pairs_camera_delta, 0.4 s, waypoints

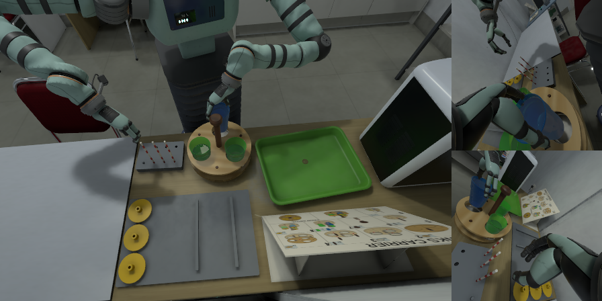R -288 -45 660, 4 52 85, 86 42 -30, 28, tips 13 20 104, 20 60 105, 6 60 105. L -26 -138 775, 4 53 85, 76 -57 31, 71, tips 13 4 105, 18 -83 106, 4 -76 105. Base. Camera 756, -4 -53 -85

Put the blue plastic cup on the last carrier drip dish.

R: position x=+0 y=+0 z=+0 grip=+1 thumb thumb_x=+0 thumb_y=+0 thumb_z=+0 index index_x=+0 index_y=+0 index_z=+0 middle middle_x=+0 middle_y=+0 middle_z=+0 | L: position x=+0 y=+16 z=+28 rotation rx=+0.5 ry=-0.5 rz=+0.3 grip=-15 thumb thumb_x=+1 thumb_y=-21 thumb_z=+2 index index_x=-1 index_y=+11 index_z=+2 middle middle_x=+1 middle_y=+9 middle_z=-1 | base forward=+0 left=+0 turn_left=+0.0
